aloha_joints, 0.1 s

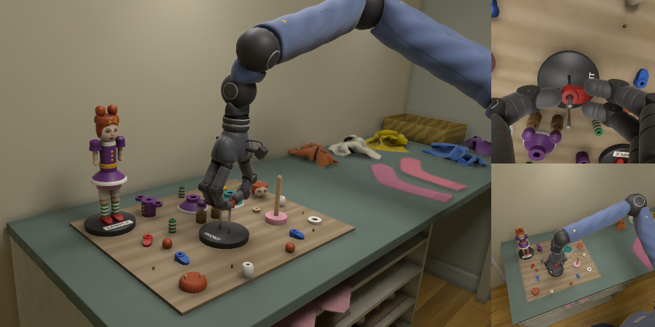R joints 118 14 -112 102 -68 23 100, 728 64 97, 1 4 -100, 21 98 4, 24, tips 0 -25 158, 15 22 160, -15 22 160. Torso joints 513. Camera 290 885 488, 42 -86 -30, -89 -46 6
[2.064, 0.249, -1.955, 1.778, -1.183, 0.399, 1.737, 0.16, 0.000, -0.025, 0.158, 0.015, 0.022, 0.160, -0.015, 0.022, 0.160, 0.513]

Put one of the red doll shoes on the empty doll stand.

[2.029, 0.247, -1.971, 1.784, -1.161, 0.359, 1.744, 0.06, 0.000, -0.022, 0.157, 0.015, 0.018, 0.159, -0.015, 0.018, 0.159, 0.513]
